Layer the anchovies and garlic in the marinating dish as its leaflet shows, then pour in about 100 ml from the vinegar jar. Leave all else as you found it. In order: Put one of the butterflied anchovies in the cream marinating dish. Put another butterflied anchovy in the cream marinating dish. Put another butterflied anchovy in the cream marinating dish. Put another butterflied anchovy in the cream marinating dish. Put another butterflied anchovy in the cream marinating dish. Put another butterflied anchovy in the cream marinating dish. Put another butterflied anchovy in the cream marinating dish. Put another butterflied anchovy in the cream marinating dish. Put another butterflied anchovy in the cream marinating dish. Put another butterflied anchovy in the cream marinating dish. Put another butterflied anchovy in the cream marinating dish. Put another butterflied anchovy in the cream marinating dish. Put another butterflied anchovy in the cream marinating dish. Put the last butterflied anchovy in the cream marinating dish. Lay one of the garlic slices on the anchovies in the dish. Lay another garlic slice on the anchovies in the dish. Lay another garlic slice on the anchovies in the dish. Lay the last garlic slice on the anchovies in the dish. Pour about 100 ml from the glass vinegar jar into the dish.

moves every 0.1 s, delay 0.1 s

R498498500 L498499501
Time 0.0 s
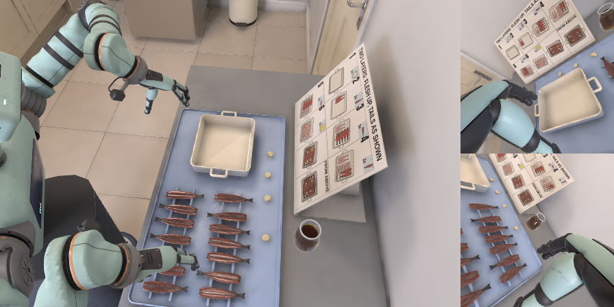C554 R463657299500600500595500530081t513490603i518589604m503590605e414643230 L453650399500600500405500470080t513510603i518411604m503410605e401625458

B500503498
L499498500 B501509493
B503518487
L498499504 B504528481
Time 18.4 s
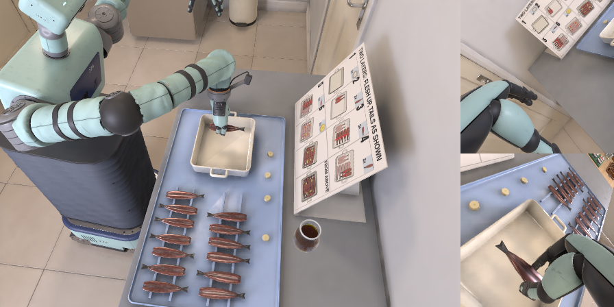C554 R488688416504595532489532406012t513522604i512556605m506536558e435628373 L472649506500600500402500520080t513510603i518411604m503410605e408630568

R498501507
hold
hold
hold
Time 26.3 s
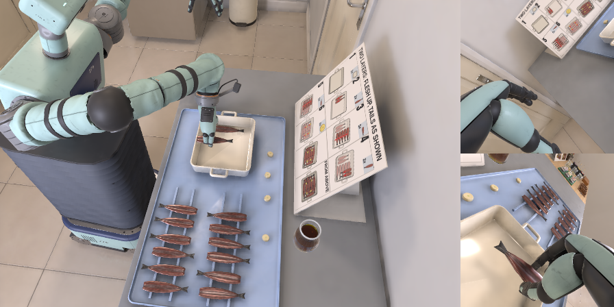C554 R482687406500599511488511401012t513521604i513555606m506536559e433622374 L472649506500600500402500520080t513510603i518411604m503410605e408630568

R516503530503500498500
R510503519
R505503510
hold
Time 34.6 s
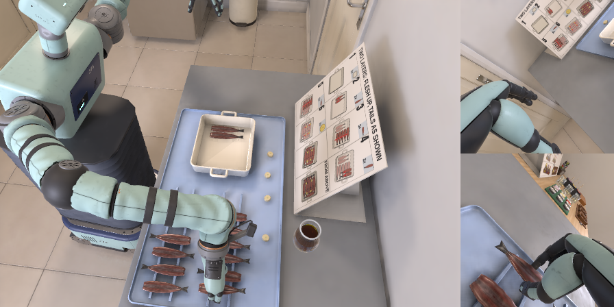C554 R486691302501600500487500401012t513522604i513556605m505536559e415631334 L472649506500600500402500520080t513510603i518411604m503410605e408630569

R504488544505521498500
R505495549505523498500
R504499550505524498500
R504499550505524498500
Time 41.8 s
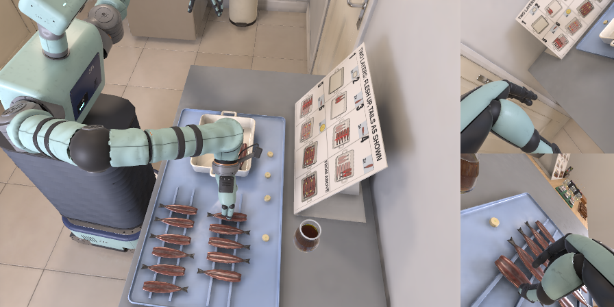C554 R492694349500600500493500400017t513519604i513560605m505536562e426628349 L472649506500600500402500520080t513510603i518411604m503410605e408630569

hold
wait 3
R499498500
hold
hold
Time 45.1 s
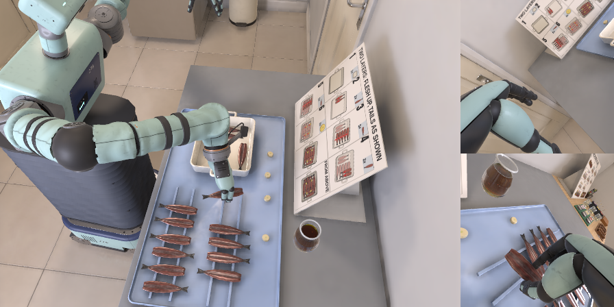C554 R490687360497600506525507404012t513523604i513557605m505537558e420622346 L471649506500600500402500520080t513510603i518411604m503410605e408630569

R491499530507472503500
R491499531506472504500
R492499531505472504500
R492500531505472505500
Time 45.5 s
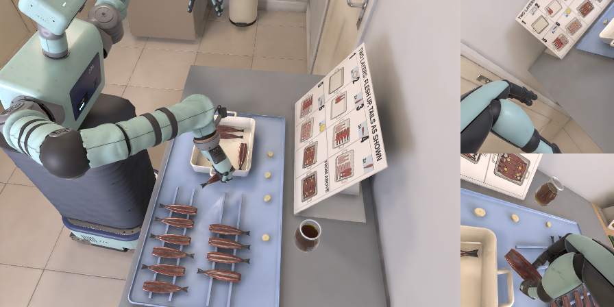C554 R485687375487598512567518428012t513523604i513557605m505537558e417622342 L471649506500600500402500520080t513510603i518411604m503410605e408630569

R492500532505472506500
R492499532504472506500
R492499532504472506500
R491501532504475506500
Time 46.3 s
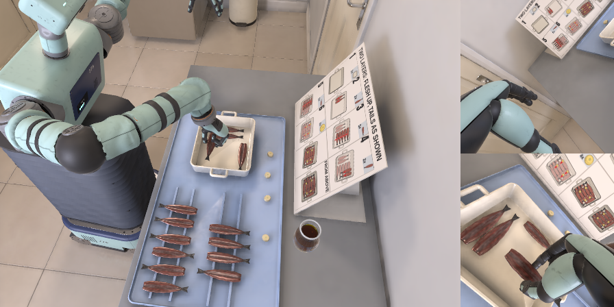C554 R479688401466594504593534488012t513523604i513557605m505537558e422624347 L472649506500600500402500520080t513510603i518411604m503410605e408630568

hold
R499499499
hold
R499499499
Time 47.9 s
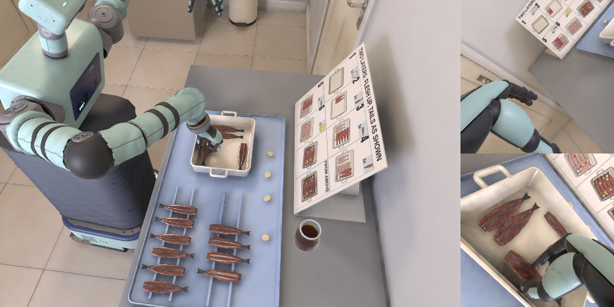C554 R474699403466594504593534488012t512523605i513557605m505537558e424629346 L472649506500600500402500520080t513510603i518411604m503410605e408630569

Rt500501500i500500501
Rt500499500i500501500
Rt500498500i500502500
Ri500503500
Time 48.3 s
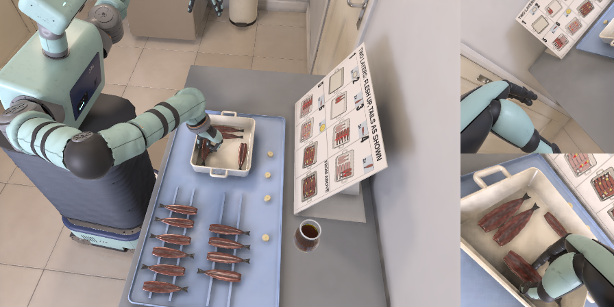C554 R474699403466594504593534488013t512521605i513557605m505537558e424629346 L471649506500600500402500520080t513510603i518411604m503410605e408630568

hold
hold
Ri499503500
Ri499504500
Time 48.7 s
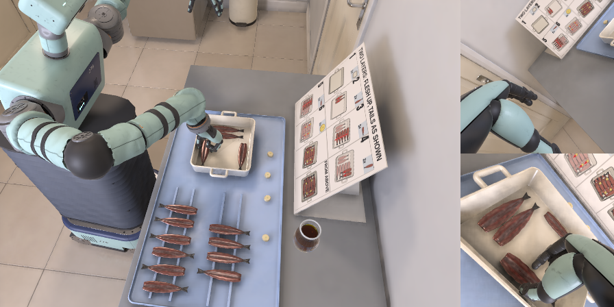C554 R474699403466594504593534488015t512520605i513558605m505537558e424629346 L472649506500600500402500520080t513510603i518411604m503410605e408630568

hold
R500496499
R502490499i500504501
R505480497500502500500t500498500i500500501m500500501
R507470494500504499500i500498500m500500503
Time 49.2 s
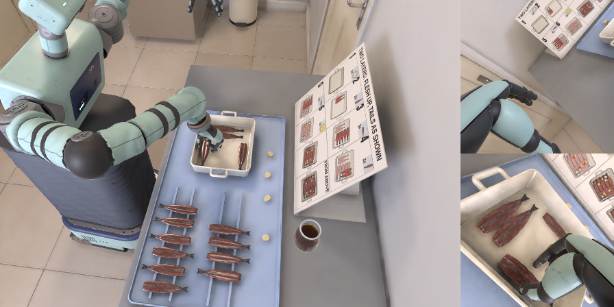C554 R475696403466594504593534488017t512520605i512562605m505537558e423627346 L472649506500600500402500520080t513510603i518411604m503410605e408630568

R503473488499511497500
R495486480498520496500t501499500i500499500m500499503
R490496475497525495500m500500502
R488499474497526495500
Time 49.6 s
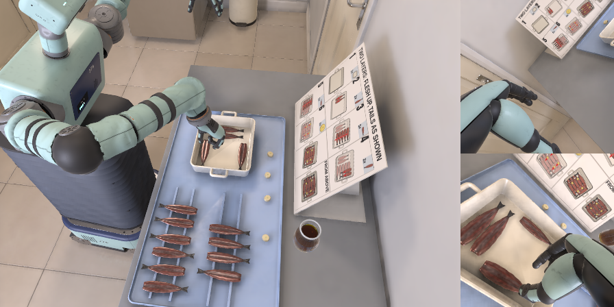C554 R476688398470595508591531471017t512519605i512560605m505537561e420623345 L472649507500600500402500520080t513510603i518411604m503410605e408630569

R488500475497527495500
R488500475496527495500
R488499475496527496500
R488499475496527496500
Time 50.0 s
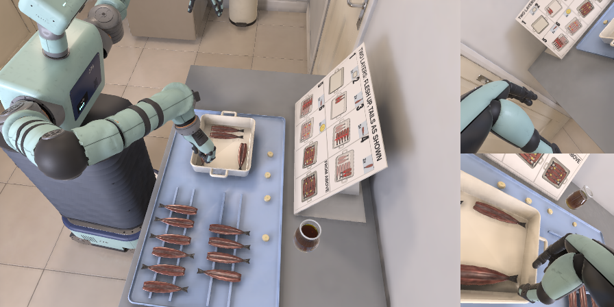C554 R472689387483598514574522436018t513518605i512560605m505537562e415621340 L472649506500600500402500520080t513510603i518411604m503410605e408630568

R488500476495526497500
R488500476494526498500
R488500476494527499500
R488500475494527499500
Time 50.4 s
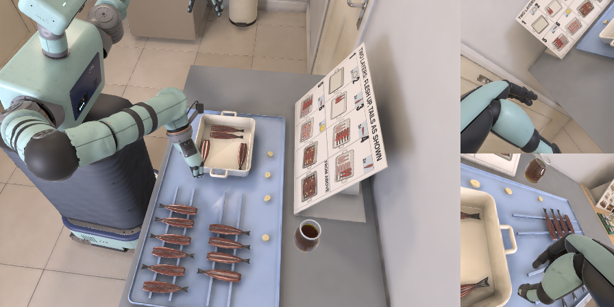C554 R468689376494599512543513411018t513518605i512560605m505537562e412619339 L472649506500600500402500520080t513510603i518411604m503410605e408630568

R489500475494527499500
R489500476494527499500
R488502475494524500500
R487506473495520500500
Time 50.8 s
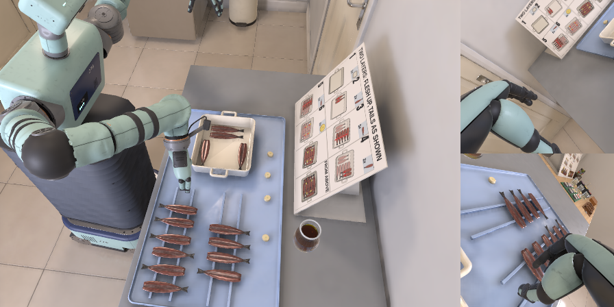C554 R464689365499600505504505400018t513518605i512560605m505537562e412618339 L472649506500600500402500520080t513510603i518411604m503410605e408630568

R489509475496513500500
R492509482498506500500
R494506489
hold
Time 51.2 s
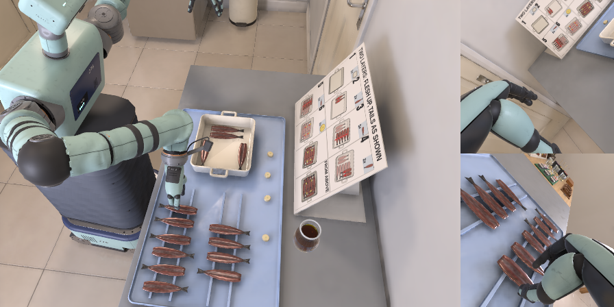C554 R460693355500600500483500402018t513518605i512560605m505537562e410620336 L472649506500600500402500520080t513510603i518411604m503410605e408630568

R499499499
hold
hold
R499502500
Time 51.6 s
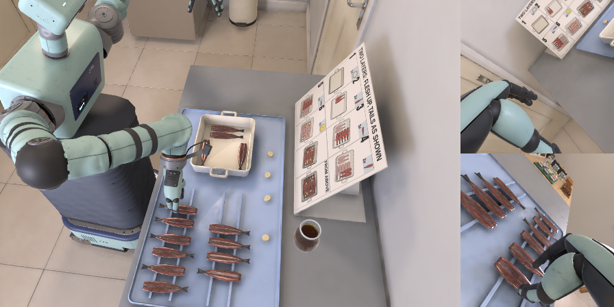C554 R459694354500600500483500402018t513518605i512560605m505537562e409620336 L472649506500600500402500520080t513510603i518411604m503410605e408630568

R499506500
R499511500
R499514500500499500500
R499512500
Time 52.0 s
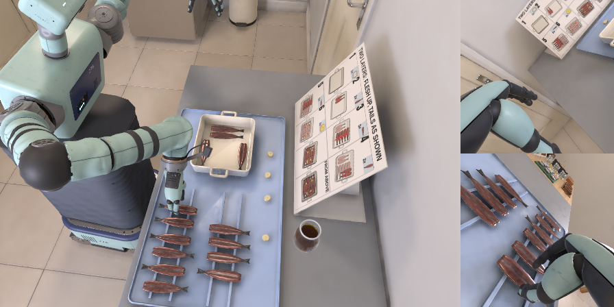C554 R459697354500600500483500402018t513518605i512560605m505537562e411622335 L472649506500600500402500520080t513510603i518411604m503410605e408630568

R499508499
hold
hold
R499499500
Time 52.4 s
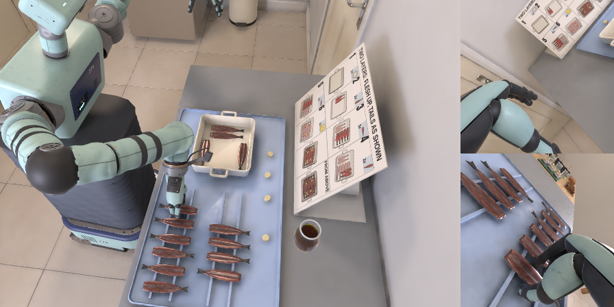C554 R459701354500600500483500401018t513518605i512560605m505537562e412624335 L472649506500600500402500520080t513510603i518411604m503410605e408630568

hold
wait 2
Rt500503500i500497500
Rt500505499i500496499m500500499
Rt500503500i500498500m500500501
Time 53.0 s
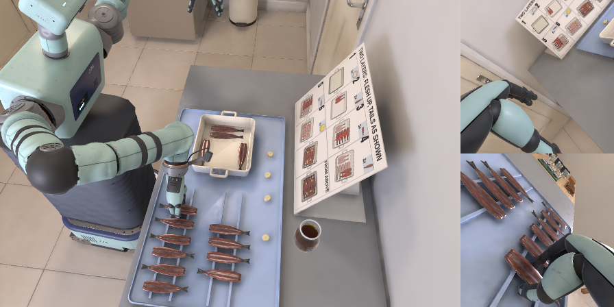C554 R459701354500600500483500401014t513521605i513558605m505537562e412624335 L472649506500600500402500520080t513510603i518411604m503410605e408630568

Rt500502500i500498500m500500501
Rt500503500i500497500m500500499
Rm500500497
R499495500t500504499i501496499
R499489500m500500498
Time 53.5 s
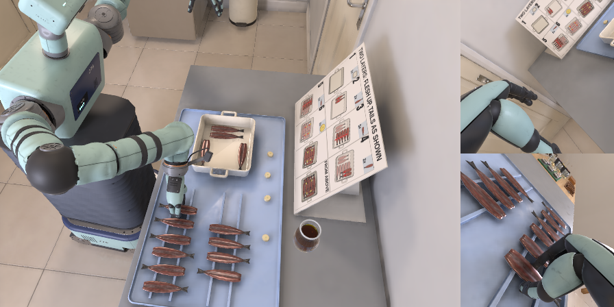C554 R459701354500600500483500401012t513522605i512557605m506537561e412624335 L472649506500600500402500520080t513510603i518411604m503410605e408630568

R499479500
R500468502500498500500m500500499
R504468508499492500500
R510478517498482500500
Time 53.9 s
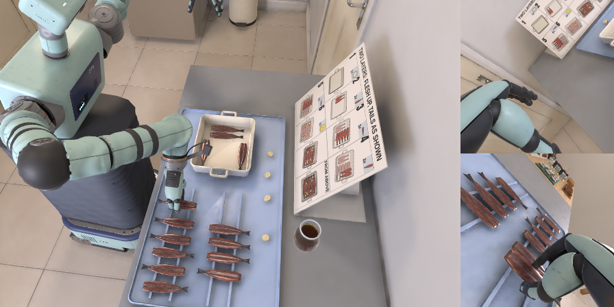C554 R460693354500600500484500401012t513522604i513556605m506537559e409619336 L472649506500600500402500520080t513510603i518411604m503410605e408630568

R515489522498475499500
R517495524498473499500
R517498525498473499500
R516499525498473499500
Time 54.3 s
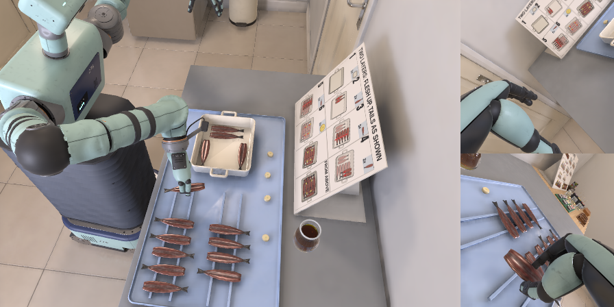C554 R466687363501600497518497402012t513522604i513556605m506537559e411615340 L472649506500600500402500520080t513510603i518411604m503410605e408630568

R516499524498473499500
R516499524498473499500
R516499524498473499500
R517499524499473498500
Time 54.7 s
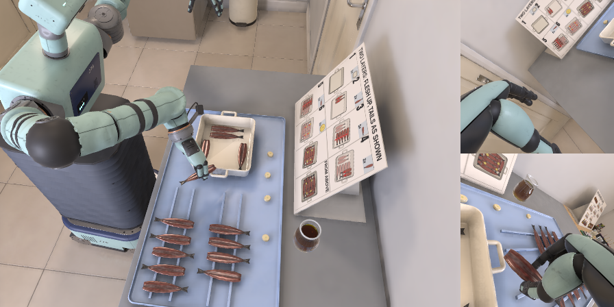C554 R474687374504600494556493417012t513522604i513556605m506537559e414615344 L472649506500600500402500520080t513510603i518411604m503410605e408630568

R517499524500473497500
R516499523500473497500
R516499524500473498500
R516499524499473498500
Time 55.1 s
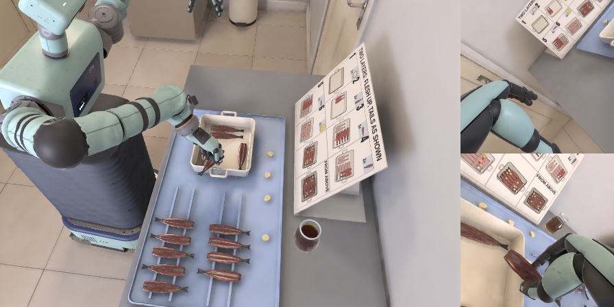C554 R482687386509599494584490447012t513522604i513556605m506537559e416617344 L472649506500600500402500520080t513510603i518411604m503410605e408630568

R516500523500475497500
R516501523500478497500
R514503520500485498500
R511504515501493499500t502504499
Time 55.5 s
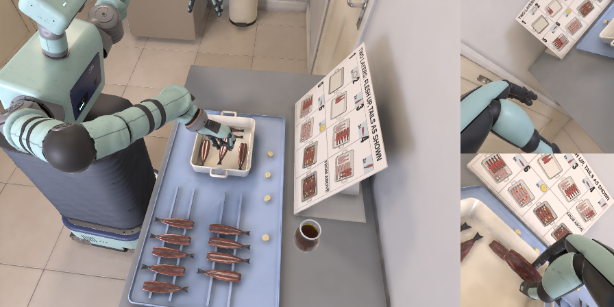C554 R490688398513599497598486484012t513522604i513556605m506537559e420622346 L472649506500600500402500520080t513510603i518411604m503410605e408630568

R506503509
R502500503
hold
Rt500503500
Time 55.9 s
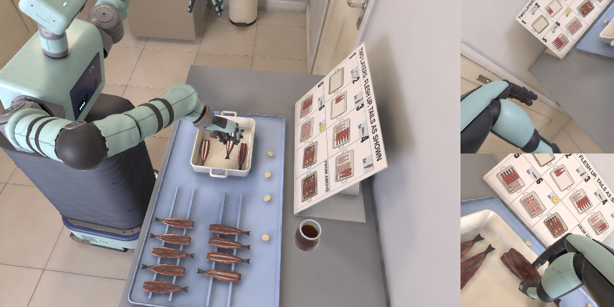C554 R493689401514599498598486488011t514523604i513557605m506537559e422623347 L472649506500600500402500520080t513510603i518411604m503410605e408630568

hold
R499500499
R499503499
R499507499
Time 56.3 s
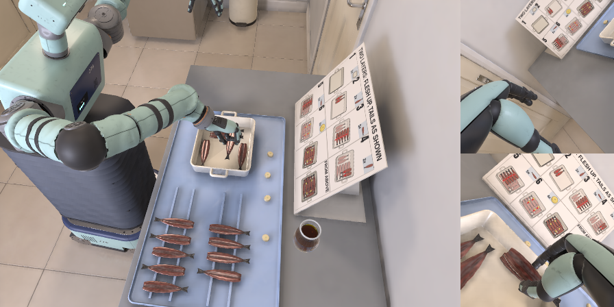C554 R493689401514599498598486488012t514522605i513557605m506537559e422623347 L472649506500600500402500520080t513510603i518411604m503410605e408630569

R500512499
R501516499
R501517499
R501514499t499504499
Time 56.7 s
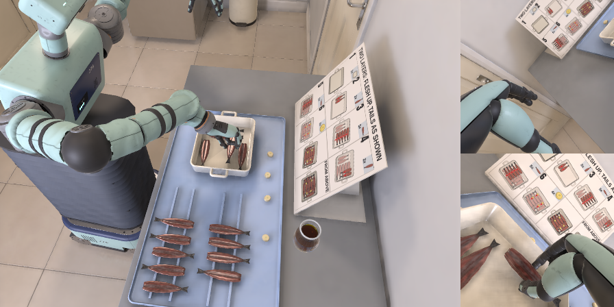C554 R493695401514599498598486488012t514522605i513557605m506537559e424626348 L472649506500600500402500520080t513510603i518411604m503410605e408630568

R500509499
R500504499
hold
hold
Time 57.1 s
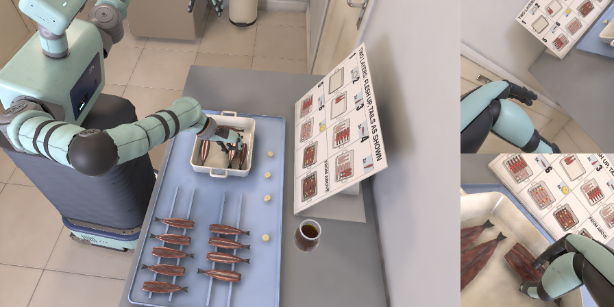C554 R494700401514599498598486488012t513523605i513557605m506537559e425629348 L472649506500600500402500520080t513510603i518411604m503410605e408630569

hold
Rt500502500i500498500
Rt501500500i500499500
Rt500499500i500501500
Rt500498500i500502500
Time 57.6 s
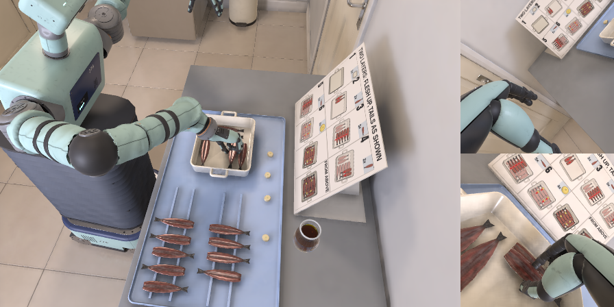C554 R494700401514599498598486488012t513522605i513557605m506537559e425629348 L472649506500600500402500520080t513510603i518411604m503410605e408630568

Rt500497500i500502500
hold
Rt500497500
Rt500497500
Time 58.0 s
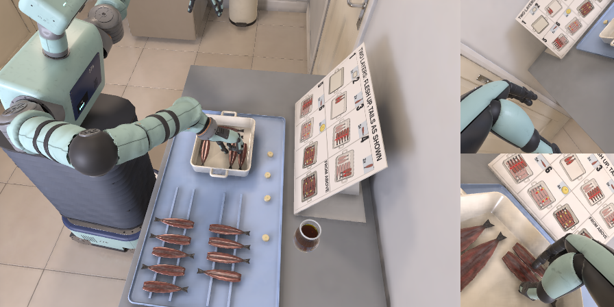C554 R494700401514599498598486488015t513521605i513559605m506537559e425629348 L472649506500600500402500520080t513510603i518411604m503410605e408630568

R498496499i500499500
R497489499
R495479499500501500500i500500499m500500501
R492469497500503500500i500501500m500500502
